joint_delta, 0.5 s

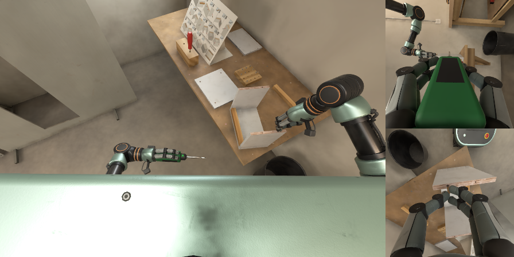R joints -4 48 122 55 -102 -67, 389 -346 224, 5 11 -99, -5 99 10, 0, tips 0 -8 145, 12 6 147, -12 3 146. L joints -9 9 71 96 -96 -119, 295 72 101, -7 -100 0, 0 0 -100, 35, tips 0 26 144, 12 -27 146, -12 -26 146. Torso joints 806. Base. Camera 113 0 786, 42 0 -91, 1 -100 0

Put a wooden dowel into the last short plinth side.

R496496493499505493500t500504498i500493497m500499500 L499500503499501501485t500458475i500533487m500534485
